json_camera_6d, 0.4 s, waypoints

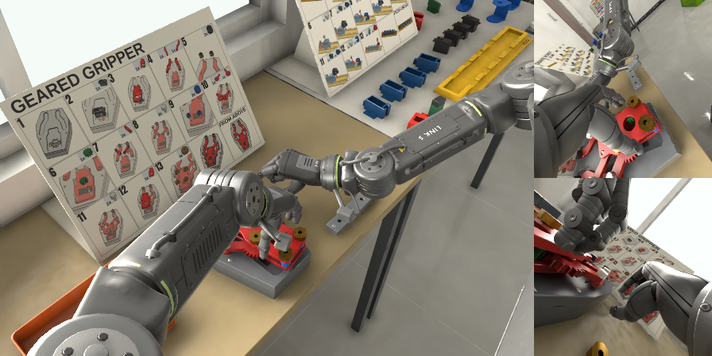R -2 19 885, -62 43 66, -74 -59 -32, 16, tips 12 20 105, 12 59 106, 5 36 62, -8 33 55, -18 33 50. L 19 90 769, 2 69 72, -55 61 -57, 71, tips 12 3 104, 20 -82 105, 5 -81 105, -8 -33 56, -18 -33 50. Base. Camera 701, 1 -69 -72
{"right": {"position": [-0.002, 0.019, 0.885], "rotation": [-0.251, 0.687, -0.682, -0.742, -0.589, -0.320], "gripper": 0.016, "thumb": [0.012, 0.020, 0.105], "index": [0.012, 0.059, 0.106], "middle": [0.005, 0.036, 0.062], "ring": [-0.008, 0.033, 0.055], "little": [-0.018, 0.033, 0.050]}, "left": {"position": [0.019, 0.090, 0.769], "rotation": [0.834, 0.388, -0.391, -0.551, 0.613, -0.567], "gripper": 0.071, "thumb": [0.012, 0.003, 0.104], "index": [0.020, -0.082, 0.105], "middle": [0.005, -0.081, 0.105], "ring": [-0.008, -0.033, 0.056], "little": [-0.018, -0.033, 0.050]}, "base": [0.000, 0.000, 0.000]}

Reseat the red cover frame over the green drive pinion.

{"right": {"position": [-0.002, 0.019, 0.885], "rotation": [-0.251, 0.687, -0.682, -0.742, -0.589, -0.321], "gripper": 0.015, "thumb": [0.013, 0.020, 0.105], "index": [0.013, 0.059, 0.106], "middle": [0.005, 0.037, 0.062], "ring": [-0.008, 0.034, 0.055], "little": [-0.018, 0.033, 0.049]}, "left": {"position": [0.019, 0.100, 0.778], "rotation": [0.834, 0.385, -0.396, -0.551, 0.625, -0.552], "gripper": 0.071, "thumb": [0.012, 0.003, 0.104], "index": [0.020, -0.082, 0.105], "middle": [0.005, -0.082, 0.105], "ring": [-0.008, -0.034, 0.055], "little": [-0.018, -0.033, 0.050]}, "base": [0.000, 0.000, 0.000]}
